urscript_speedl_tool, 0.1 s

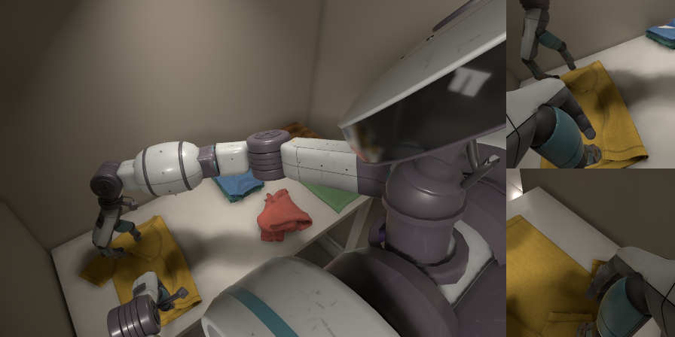R -407 842 559, 27 94 20, -69 33 -64, 41, tips 21 27 153, 30 88 155, 6 89 155. L -253 852 387, 21 97 15, 60 0 -80, 2, tips 21 -42 153, 24 -74 155, 9 -54 93. Base. Camera 1701, -1 68 73, 100 2 0

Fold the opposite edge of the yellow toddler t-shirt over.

speedl(in_tool([-0.055, 0.134, -0.047, -0.44, -0.04, 0.09]), a=5) # right
rq_move(171) # right
set_thumb([0.006, 0.027, 0.001]) # right
set_index([0.000, 0.000, 0.000]) # right
set_middle([-0.001, -0.014, -0.002]) # right
speedl(in_tool([-0.157, -0.021, -0.041, 0.06, -0.35, -0.07]), a=5) # left
rq_move(245) # left
set_thumb([-0.003, 0.030, 0.002]) # left
set_index([-0.004, -0.032, 0.003]) # left
set_middle([0.000, 0.000, 0.000]) # left
set_base([0.000, 0.000, 0.00])
